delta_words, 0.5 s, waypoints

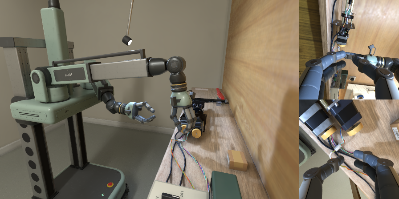R 131 284 600, 14 99 -10, 63 -16 -76, 19, tips 0 -19 146, 12 17 147, -12 18 147. L 9 286 759, 87 -1 -50, 5 -99 10, 13, tips 0 16 145, 12 -15 146, -12 -14 146. Camera 1224, 0 27 96, 100 0 0

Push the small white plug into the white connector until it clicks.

R left 65 up 75 near 8 open 1t500499500i500499500m500500500 L right 0t500500501i500500500m500500500
